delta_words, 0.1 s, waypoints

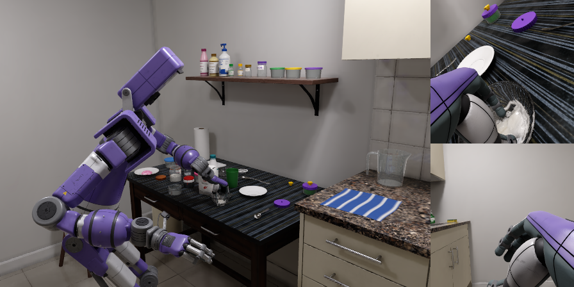R -39 559 908, 82 58 -3, 34 -52 -78, 35, tips 15 22 124, 24 72 125, 6 72 125, -10 40 66. L 13 684 1644, 0 100 0, -89 0 -45, 17, tips 15 -24 124, 15 -69 126, 6 -43 74, -10 -40 66. Base. Camera 710, -1 23 97, 100 2 0

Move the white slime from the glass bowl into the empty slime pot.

R away 1 close 1t499499500r500500499 L down 3 ccw 1 close 8t500495500i500508500m500500500r499500500 B500500500
